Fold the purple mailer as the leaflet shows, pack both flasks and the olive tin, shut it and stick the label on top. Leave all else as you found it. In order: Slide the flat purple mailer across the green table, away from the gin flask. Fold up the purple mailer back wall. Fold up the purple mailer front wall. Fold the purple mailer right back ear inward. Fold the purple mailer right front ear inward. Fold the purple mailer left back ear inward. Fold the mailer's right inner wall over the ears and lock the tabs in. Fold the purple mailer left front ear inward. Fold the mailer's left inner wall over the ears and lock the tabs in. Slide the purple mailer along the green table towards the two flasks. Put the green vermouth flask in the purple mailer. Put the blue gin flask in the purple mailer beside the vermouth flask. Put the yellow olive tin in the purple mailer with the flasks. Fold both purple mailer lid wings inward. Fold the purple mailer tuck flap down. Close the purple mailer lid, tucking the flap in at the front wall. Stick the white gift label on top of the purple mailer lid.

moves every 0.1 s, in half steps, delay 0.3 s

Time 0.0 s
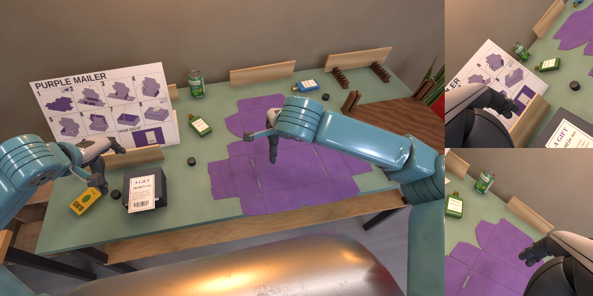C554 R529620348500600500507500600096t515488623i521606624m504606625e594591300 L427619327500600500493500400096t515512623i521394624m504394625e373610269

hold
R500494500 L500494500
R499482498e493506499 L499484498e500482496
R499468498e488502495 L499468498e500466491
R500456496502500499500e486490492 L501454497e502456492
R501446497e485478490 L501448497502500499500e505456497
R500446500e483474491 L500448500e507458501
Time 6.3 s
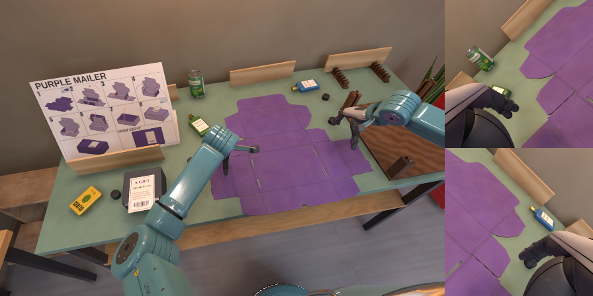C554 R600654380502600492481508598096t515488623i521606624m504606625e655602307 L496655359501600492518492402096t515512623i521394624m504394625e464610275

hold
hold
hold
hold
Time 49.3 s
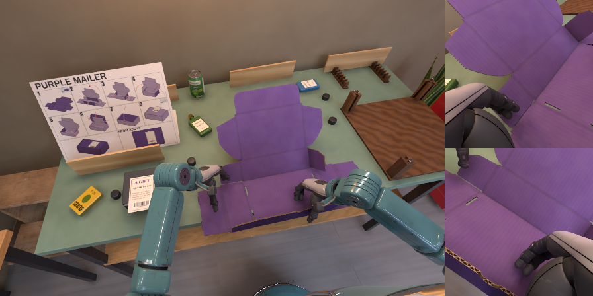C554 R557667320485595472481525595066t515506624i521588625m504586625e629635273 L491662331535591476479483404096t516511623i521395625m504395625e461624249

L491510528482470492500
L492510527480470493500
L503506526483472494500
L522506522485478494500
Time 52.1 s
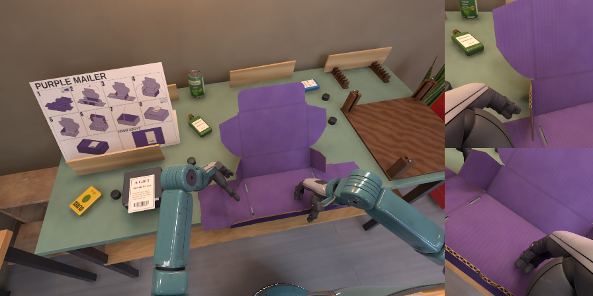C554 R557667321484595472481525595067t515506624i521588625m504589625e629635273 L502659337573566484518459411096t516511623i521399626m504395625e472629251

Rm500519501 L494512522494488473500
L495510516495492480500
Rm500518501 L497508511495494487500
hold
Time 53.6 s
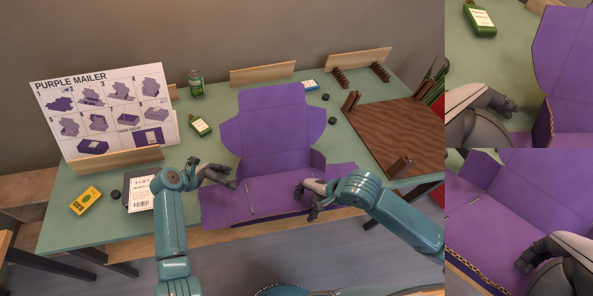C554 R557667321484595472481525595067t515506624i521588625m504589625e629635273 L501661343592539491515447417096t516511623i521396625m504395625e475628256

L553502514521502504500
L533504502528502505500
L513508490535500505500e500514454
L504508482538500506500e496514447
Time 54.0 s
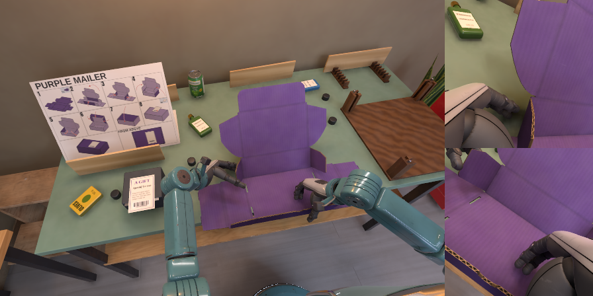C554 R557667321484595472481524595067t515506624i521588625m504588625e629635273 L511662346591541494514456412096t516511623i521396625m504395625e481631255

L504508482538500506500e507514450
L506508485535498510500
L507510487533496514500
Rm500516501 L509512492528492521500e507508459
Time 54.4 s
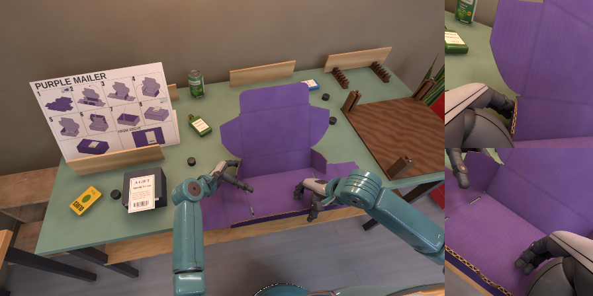C554 R557667321484595472481525595067t515506624i521588625m504588625e629635273 L513663344589546505515481403096t516511623i521395624m504395625e482634246

L512514498524488526500e503506464
Rm500515501 L513516499520488528500
L515518498520488528500e516506471
Rt500501500 L514514497521492520500i500502501
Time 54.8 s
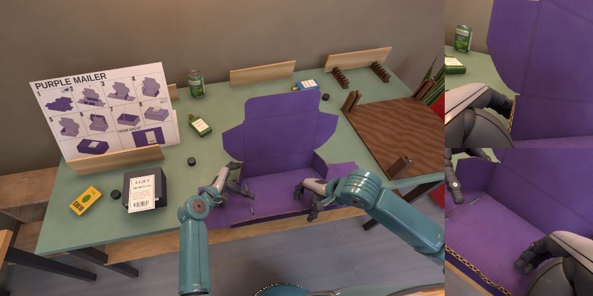C554 R557667321484595472481525595067t515506624i521588625m504588625e629635273 L515665343581554521521506402096t516511623i521394624m504395625e484636237

Rm499515501 L509512495519498510500
L503508498511500503500t499500500
L504510500
Lt495500500
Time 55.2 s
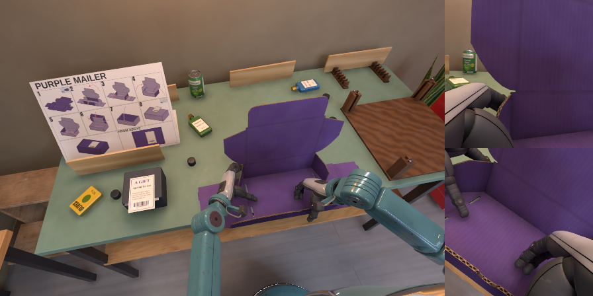C554 R557667321484595472481525595067t515506624i521588625m504588625e629635273 L516668342570562536526525407096t517512623i520395624m504395625e486637231

Lt494500500
R504514495i500498500m500505501 Lt493499499i501501500
R505492488i500495500m500497501 Lt492500499
R507464484m500496500 Lt491500499
R509426488i500495500m500493499 Lt490500500i501500500
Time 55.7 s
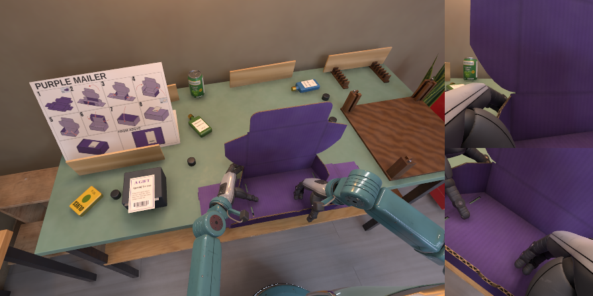C554 R557667321484595472481525595067t515506624i521587625m504588625e629635273 L516668342569562537526527407096t519511623i521395625m504395625e485637231

R517406497498498501500m500495499 Lt490499500
R538414515503492498500t500501500i500499500m499500500 L503508498504502503500t489499499
R562434529508484498500t501515499i500492499m500496499 Lt489499499
R581460542512478498500t500502500i500499500m500498500 Lt488498499
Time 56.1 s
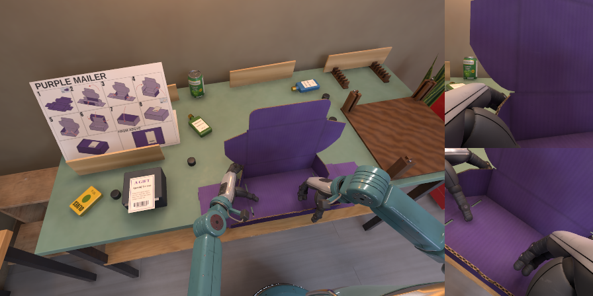C554 R559656318485594470481527594062t515506624i521582625m504584625e628634276 L516668342570561537526527407096t519512623i521396624m504395625e485637231

R590482550515474498500t500501500m500499500
R587498549514470497500t499499500m500499500 Lt489498500
R580506544514466497500m500499500 Li501501500
R564516533511464496500 Lt487498499i501503500
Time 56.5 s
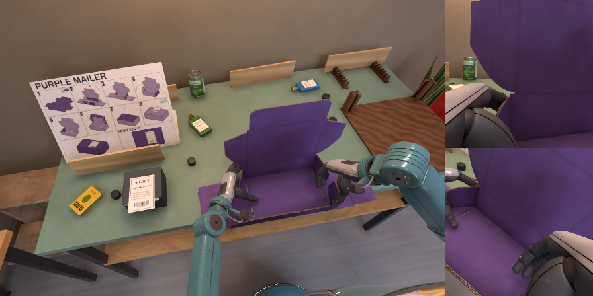C554 R573644325489596476469520593051t516513624i521578625m504581625e641629281 L516667342570561537526527407096t519512623i521395624m504395625e485637231

R549526523506464494500 Lt486497499i501504501
R540532519505464493500 Lt485497499i500505502
R538534518506464494500 Li500507502
R538534515506464494500 Lt484497499i500507502
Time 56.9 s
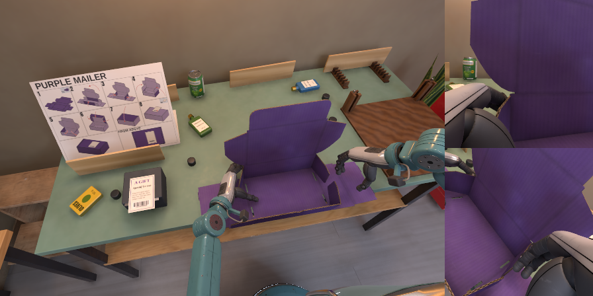C554 R589646334497598483447513584052t515513624i521580625m504581625e656623280 L516667342570561537526527407096t518512623i522397624m504395625e485637231

R538532515506462494500 L502512499
R536530514506462494500 L502512499i500505501
R534528511508464493500
R527522503511464491500 Lt485496499
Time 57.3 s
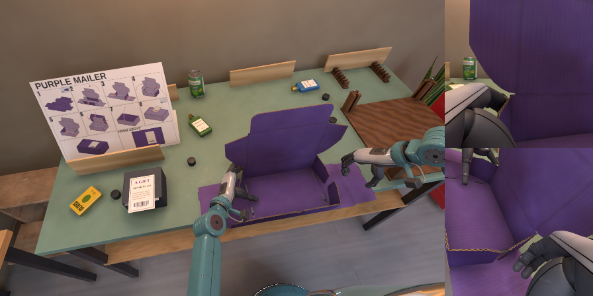C554 R598653337506599488427513567052t515513624i521580625m504581625e663618279 L516667342570561537526527407096t517512623i521402626m504395625e485637231

R522518494513464490500
R516512488515466489500 Lt484496499
R514508485516468491500 Lt484495499
R511506482517468490500
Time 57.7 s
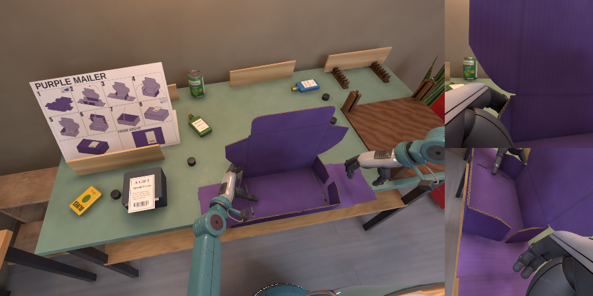C554 R604658339514599497412513545052t515513624i521580625m504581625e668614279 L516667342570561537526527407096t517512623i521405626m504395625e485637231

R513508481517468490500
R514508483517466490500 Li500503501
R514506483516466491500
R512506484516468491500 Lt485495500i499503501
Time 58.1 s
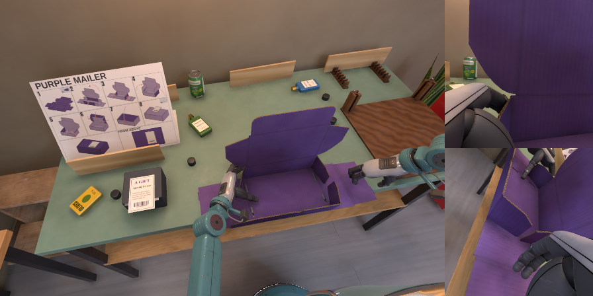C554 R608660336520597514404516525052t515513624i521580625m504581625e673611276 L516667342570561537526527407096t517512623i521405626m504395625e485637231

R514508483517468490500
R514508483517468490500 Lt485494500i500501500
R514508483516468491500
R514506483516468491500 Lt484494499i500500499
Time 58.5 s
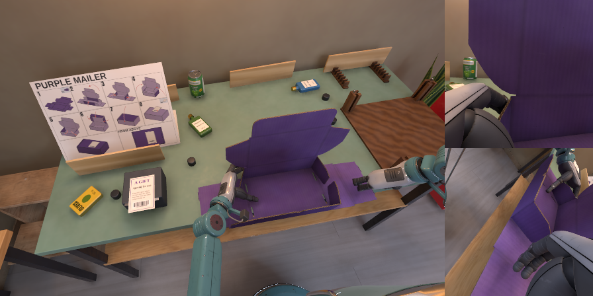C554 R611661333521593531402521503052t515513624i521580625m504581625e678606273 L516667342570561537526527407096t517512623i521406627m504395625e485637231

R514508483517466490500 Li500499499
R514508485517466490500 Li500500501
R515508482516468491500 Lt483494499i500501501
R516508484518468492500
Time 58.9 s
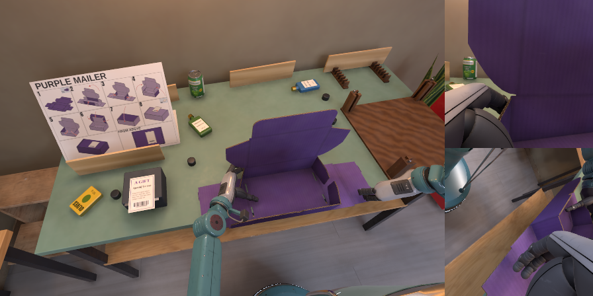C554 R614662330517586547406529482052t515513624i521580625m504581625e683601271 L516667342570561537526526407096t517512623i520406627m504395625e485637231

R516508484518468492500 Li501502500
R515508482516468491500 Li501499499
R514508485517466490500 Lt484492499i501497498
R514508485517466490500 Li501495498
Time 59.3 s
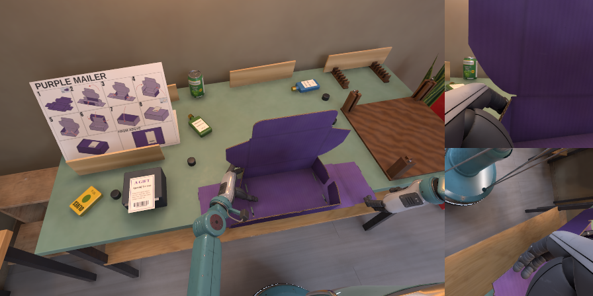C554 R617664327509578562415538465052t515513624i521580625m504581625e687593268 L516667343570561537526527407096t516513623i520404627m504395625e485637231

R516508484517468490500 Lt485492499i501494498
R516508484517468490500 Lt485492499i501494498
R514510488517470490500 Lt484492499i501494498
R509518495523474487500 Lt487493500i501494498
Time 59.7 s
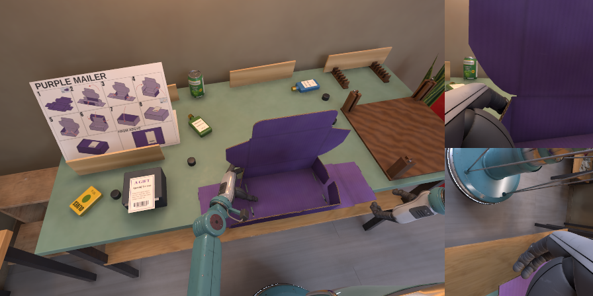C554 R620665323498569573428549451052t515513624i521580625m504581625e690587268 L516667342570561537526526407096t516512623i521402626m504395625e485637231

R503526501526480485500 Lt489494500i501494498
R497530506531484485500 Li501494498
R495532512531488485500 Lt492495500i501495498
R492526527525492488500
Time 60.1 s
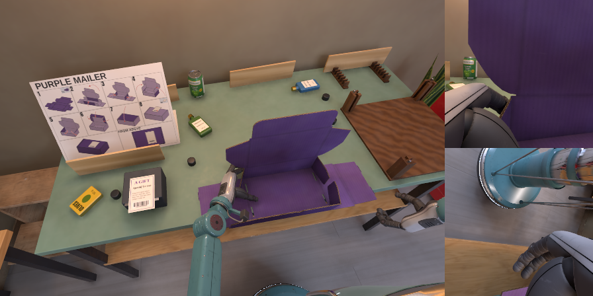C554 R622668321487557581445563446052t515513624i521580625m504581625e691586266 L516667342570561537526526407096t517510623i521398625m504395625e485637231

R490516543518494492500 Lt493496500
R489506550510496494500 Lt493496500
R491500546 Lt494496500
R495498528 Li500498499
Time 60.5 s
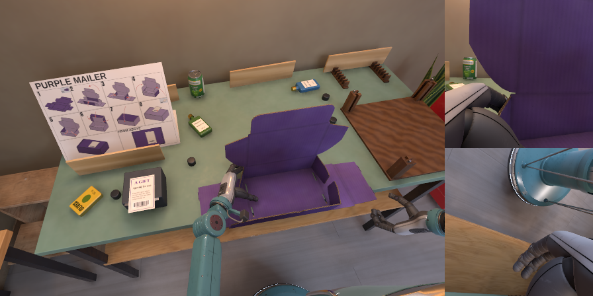C554 R620673326484541590455578456052t515513624i521580625m504581625e687597262 L516668342570561537526527407096t518510623i521394624m504395625e485637231

hold
hold
L503508501501500502500i500498499
hold
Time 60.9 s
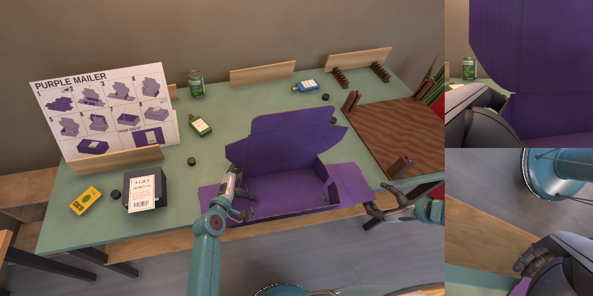C554 R619673334484539591457580458052t515513624i521580625m504581625e685599265 L516668342570561537525527407096t519510623i521395624m504395625e485637231

hold
hold
hold
hold
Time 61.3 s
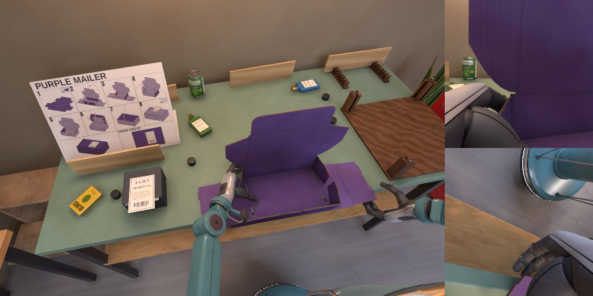C554 R619673333484539591457580458052t515513624i521580625m504581625e685599265 L516668342570562537525527407096t519510623i521395625m504395625e485637231

R500502500
hold
hold
L502508499
hold
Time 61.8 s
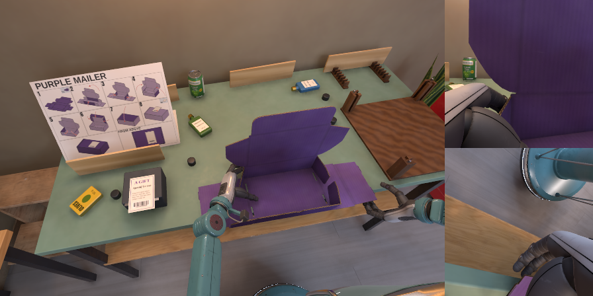C554 R619673333484539591457580458052t515513624i521580625m504581625e685599265 L516668342570562537525527407096t519510623i521395625m504395625e485637231

R500488500 L503510501498500501500
R502466499 L501512502491500500500
R501450502496500505500 L501514502490500499500
R495444507488498511500
R490444510480496518500 L503510501498500501500
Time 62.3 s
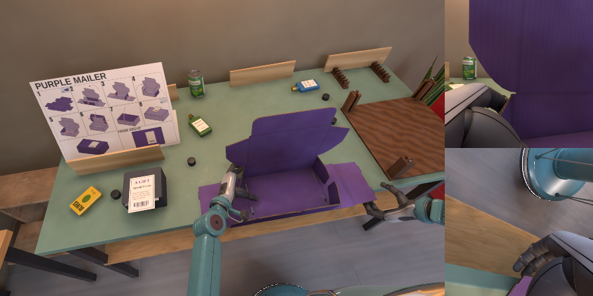C554 R619671333484539591457580458052t515513624i521580625m504581625e686596265 L516668342570562536525525407096t519509623i521396625m504395625e486637232

R485450511473494522500
R481454511473496525500m500499501
R478458510471498526500 L502508499i501496499
R476466507470504524500
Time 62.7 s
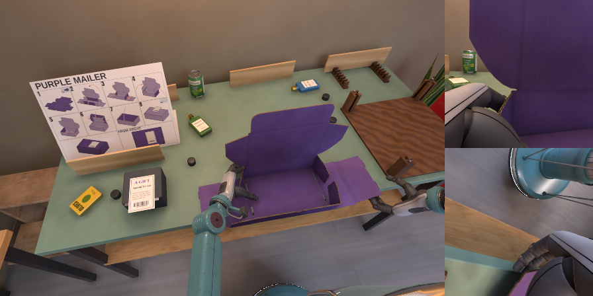C554 R617660334478547586451571449052t515513624i521580625m504581625e690585271 L516669343570563533526521406096t519509623i521396625m504395625e486637233

R477474504468510520500
R475482500467514519500
R475486500469514518500 Li500501500
R477486499469516518500m499499499
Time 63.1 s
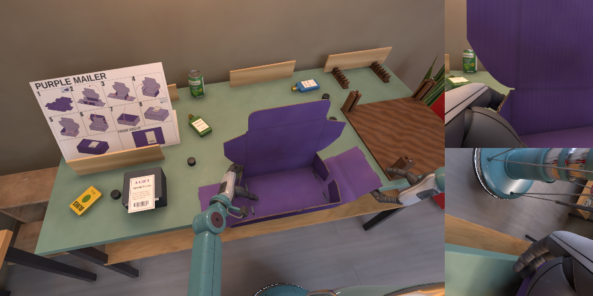C554 R613652335470560574440549436052t515513624i521580625m505581626e689582275 L516669343570563533526521406096t520508623i521392623m504395625e486637232

R477486499468516516500 Li500502501
R477488499469516515500 Li500502501
R477488499469516515500 Li501503501
R474488499469518515500m499501500 Li501504501
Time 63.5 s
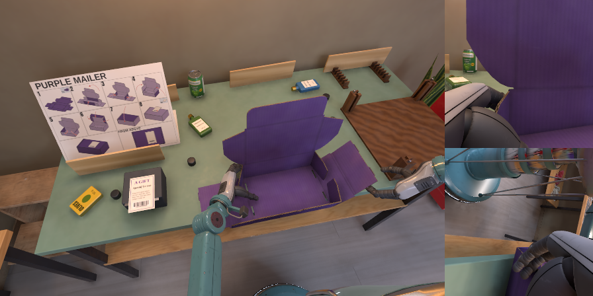C554 R608649334469572562428525435052t515513624i521580625m504580625e687586277 L516669343570563533526521406096t520508623i521393623m504395625e486637233

R472490500469520515500 Li501504501
R470490501471520514500 Li500503501
R469492502472520516500m500501500
R468492500472522516500
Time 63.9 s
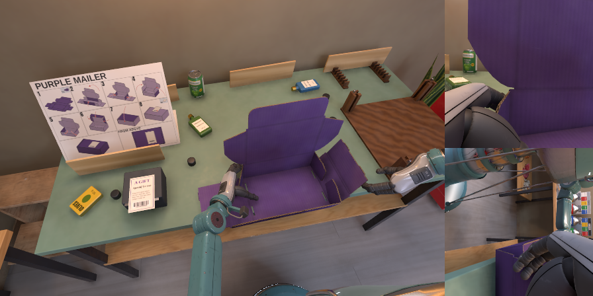C554 R602647333467581548419502441051t515513624i521580625m504579625e685590279 L516669343570563533526521406096t520508623i521395624m504395625e486637232

R468492500471522514500m500502501
R465494499471520514500
R461498499471520514500
R455502498470520512500m500501500
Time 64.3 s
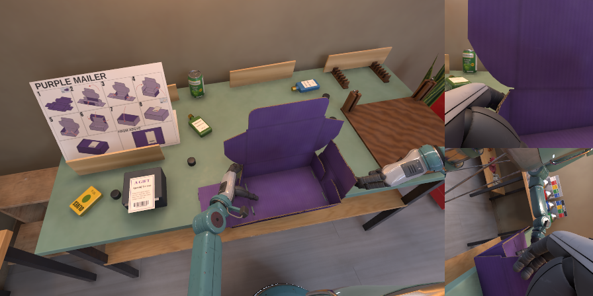C554 R596645333465587535412482456052t515513624i521580625m504580625e682594281 L516669343570563533526521406096t520508623i521395624m504395625e486637233

R452504497469520510500
R451512495473514513500 Li500503500
R451526495480506514500m501501500 Li500504501
R462536494486500515500i500504500 Li500505501
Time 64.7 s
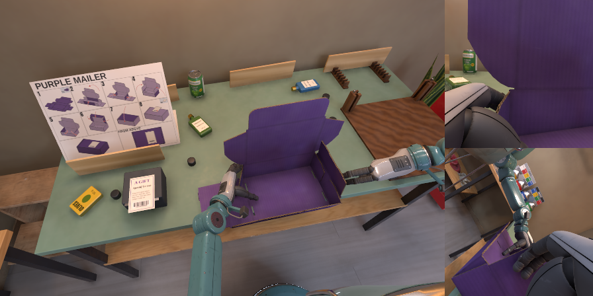C554 R587645332460589521409465476052t515513624i521580625m504580626e678599284 L516669343570563533526521406096t520508623i521396624m504395625e486637232

R478534494491498517500i500505500m500499500 Li500507502
R491524496496498514500i500506500 Li500508502
R496514497i500506501 Li500508502
Li500508502
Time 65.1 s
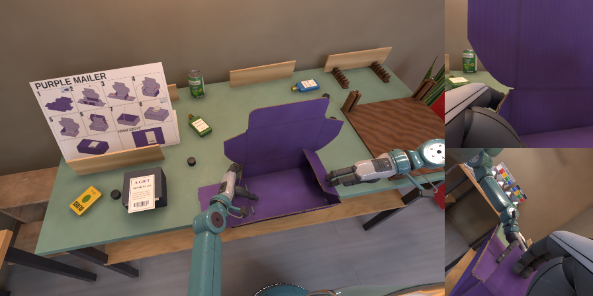C554 R578649330451587510413453485051t515513624i521577625m505581626e672608284 L516669343570563533526521406096t520508623i521398625m504395625e486637233

R499504498i501504501 Li500508502
Li500508502
hold
Ri501501500 Li501506501
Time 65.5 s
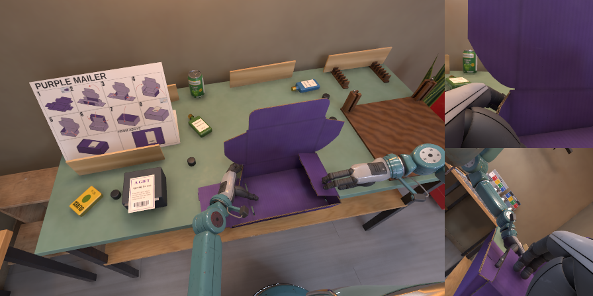C554 R577651330447585508415449486053t515513624i521582626m504580626e671610283 L516669343570563534526521406096t519509623i521402626m504395625e486637233

hold
Ri500500499
hold
Ri500499500 Li500505501
R503504501 L503506498505500502500t494497500i500506501
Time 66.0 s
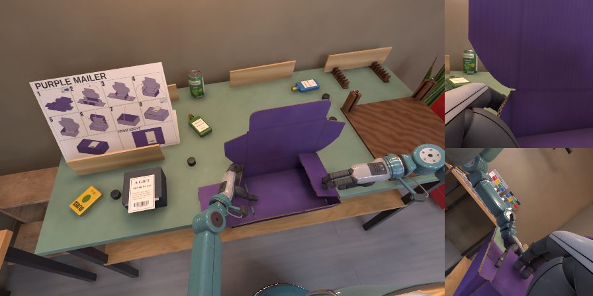C554 R577651330447585508415449486053t515513624i521582626m504580626e671610283 L516669343570563533526521406095t519510623i521404626m504395625e486637233

R508504507502498499500 L505504497511500503500t494497500i499506501
R513504511502496499500i500499500 L504504495512500505500t493497500
R517502514501496497500 Lt493497500
R513508511502496495500i500497500
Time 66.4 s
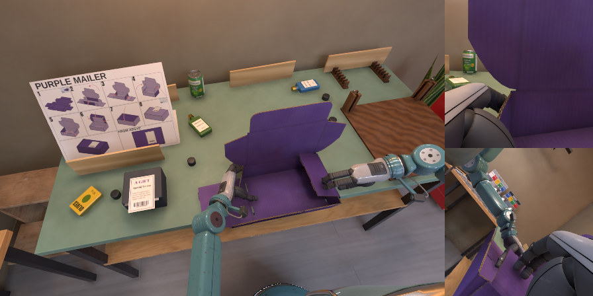C554 R577651330447585508415449485053t515513624i521582625m504580626e671610283 L516668343570562534526523406093t519508623i521406627m504395625e485637232

R506522506503498489500i500497500
R496532500504498482500i500496500 Lt492497500i501502501
R487530498505500472500
R484528495507500464500i500494500 L504506500t491497500
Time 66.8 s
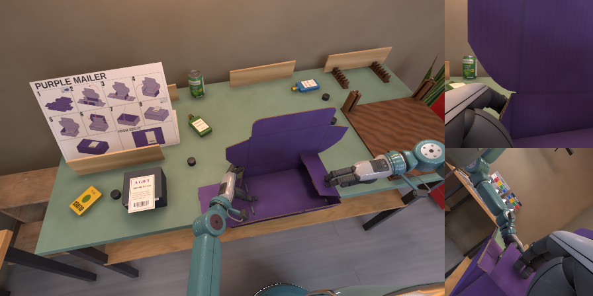C554 R580652332449585507415450483053t515513624i521583625m504580626e670609284 L516668342569562536525526407092t520508623i520407627m504395625e485637231

R483528494508500461500
R485530494508498461500 Li502503500
R491538496508498461500 Lt491498500
R496544497506500462500m501499500 Li502502500
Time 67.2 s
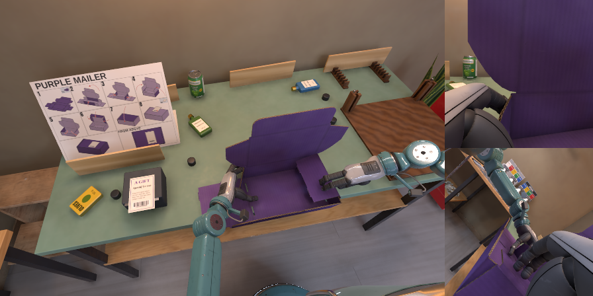C554 R577657332469594512406471481053t515513624i521581625m504581625e668607290 L516668342569562537526526407092t520507623i520405627m504395625e485637231

R504548500505500465500i501493500 Lt491498500
R512550500502500471500i501491500m501497501 Lt490498500
R518548499501500477500i501489500
Ri501487500m501495502
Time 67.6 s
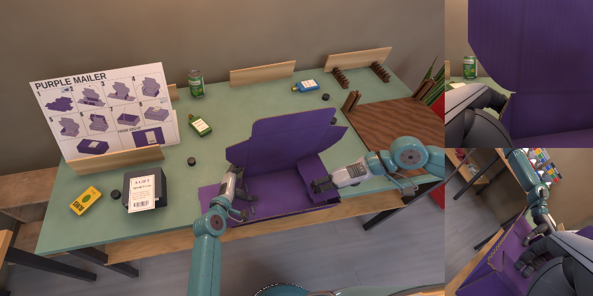C554 R574658332485598516403489480055t515513624i521585625m504582624e664606296 L516668342569562537526526407091t519506623i521405626m504395625e485636231

Ri501486500m501494502 Lt490499499i501503501
Ri501485500m501493502 Lt489499499
Ri501484500m501492502
Ri501483499m501491501 Lt489498500i501505501
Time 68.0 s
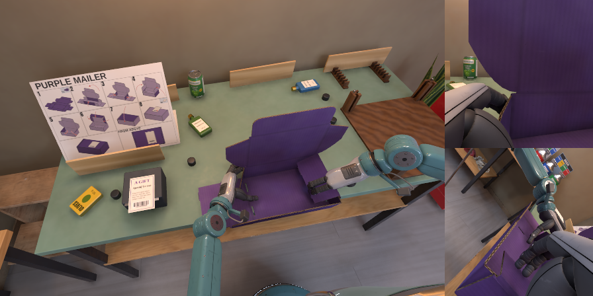C554 R573658332489598518402493480057t515513624i521586625m504585625e663606296 L516668342570562537526526407092t519506623i521404626m504395625e485637231

Ri501482499m501490501 Li500504501
Ri501482499m501490500 Li500502500
Rt502503500i501482499m501489499
Rt502505500 Li500499500
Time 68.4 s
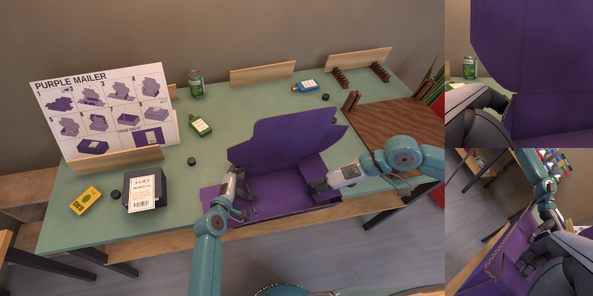C554 R573659332490598518402493480058t514511624i521583625m504584626e663606296 L517668342570562537526526407089t518504624i522407627m504395625e486637231

Rt502506500 Li500493499
R516544500t502508500m500491499 Li500489498
R507550501t502509500 Lt490502498i500490497
R499556503t502511500
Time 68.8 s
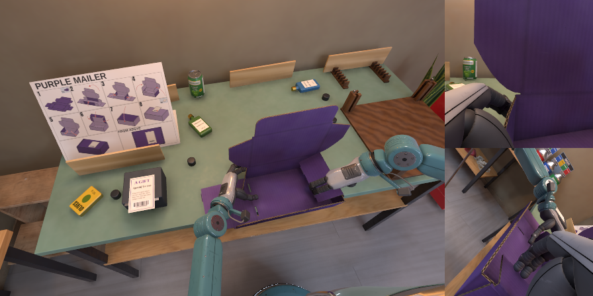C554 R573659332490598517402494480058t514508624i521581625m505581626e663606296 L517668342569562537526527407087t518502624i522406627m504395625e486637231

R504562503t502514500 Lt490502499
R512568505t502518500i501489500m499497499
R516574505t502521500i501491501m499499500 Li500495498
R499504507500500500500t502523500i501493502m499500500 L498504505500500500500
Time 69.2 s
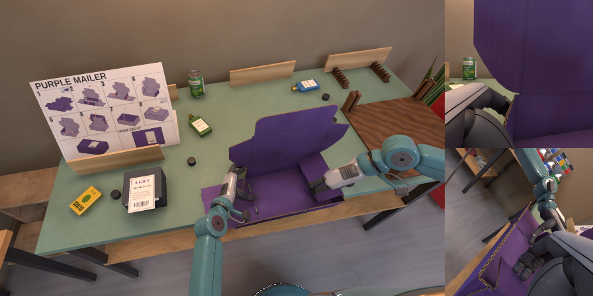C554 R572659332490598517402494480058t515502624i521575624m505575625e661607297 L517667342569562537526527407090t516502624i521399626m504395625e486637231

Rt502525499i501494502m500502500 Li500494498
R493508504t502525499m500502500 Lt491503498i500495498
Rt501525498i500493499m500505500 Li500497499
Rt501525497i499493499 Lt494502499
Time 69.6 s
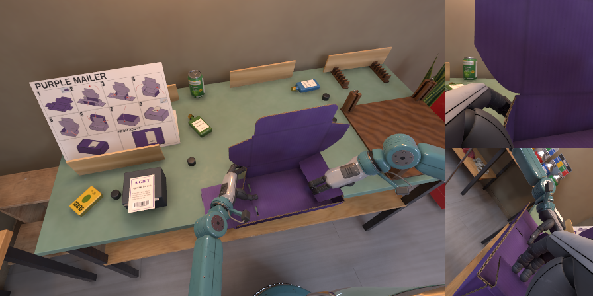C554 R572659333488598516402491480055t516506625i523577626m504575625e662607297 L516667343570561537526527407092t515503624i521398625m504395625e486637231

Rt501524497 Lt496502499
Rt501525497 Lt497502499
Rt501525496
Ri499491498 Lt498502499
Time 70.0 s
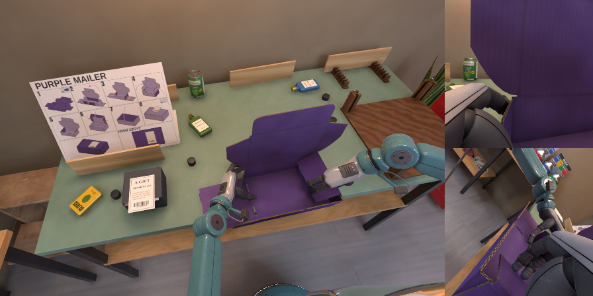C554 R572659333489598517402493480055t516510625i523580626m504580625e661607297 L516667342569562537526527407092t513503624i521397625m504395625e485637231

Ri498490498 Lt499503500
Rt500524495
L504508500t499502500
Rt500524495 Lt499502499i500498499
Ri499488499 Lt500502499
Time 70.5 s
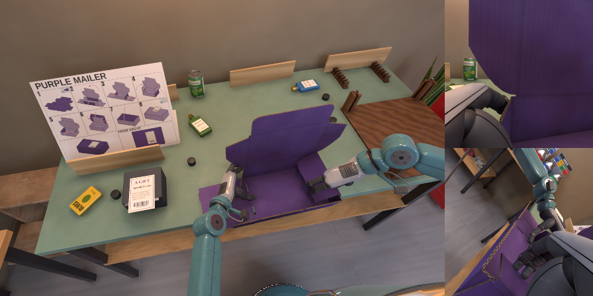C554 R572659333489598517402493480054t516512625i522582626m504580625e661607297 L516667342569562537526527407093t514503623i521396625m504395625e485637231

hold
Ri499487498m501499501 Lt500502500
Ri500486498 Li501498499
Rt500522496
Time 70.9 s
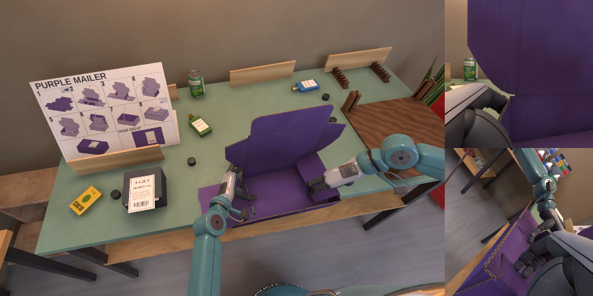C554 R572659333489598517402493480053t515514624i521583626m504581625e661607297 L516667343569561538526527407094t515504623i520396625m504395625e485637231

Ri500486498m500498500 Lt500501500
Li502498499
hold
Rm500498500 Li502497499
Rt500522497
